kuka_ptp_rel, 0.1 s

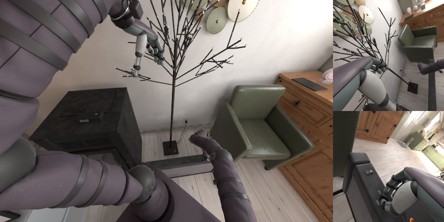R joints -24 103 3 49 -47 77 164, 593 31 489, -1 0 -100, -26 -97 1, 18, tips 15 25 139, 21 58 140, 4 58 141, -13 59 136, -27 61 121. L joints 7 -29 15 90 -15 83 -1, 332 361 1300, 0 0 -100, -100 0 0, 114, tips 15 24 137, 21 -109 141, 4 -109 141, -13 -110 136, -28 -111 118. Torso joints 428. Camera 48 63 1479, 56 43 -71, 61 -79 0

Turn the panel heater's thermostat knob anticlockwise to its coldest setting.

R: GRIP(18.1)
